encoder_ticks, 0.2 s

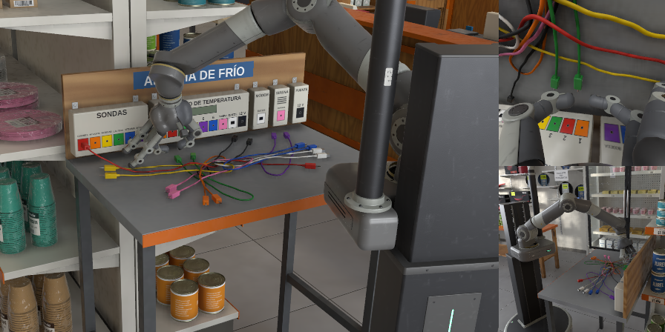R joints -28 53 32 78 -77 65 -38, 610 466 35, 40 -8 -91, -18 97 -16, 22, tips 0 -24 158, 30 123 158, 0 22 160, -30 124 158. Torso joints 728. Camera -1175 636 687, 91 -20 -36, -20 -98 4
1727,2653,2415,2933,1174,2789,1619,22,0,-24,158,30,123,158,0,22,160,-30,124,158,728

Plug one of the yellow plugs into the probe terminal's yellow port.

1742,2641,2410,2962,1173,2775,1625,22,0,-24,158,30,127,154,0,22,160,-30,126,156,728
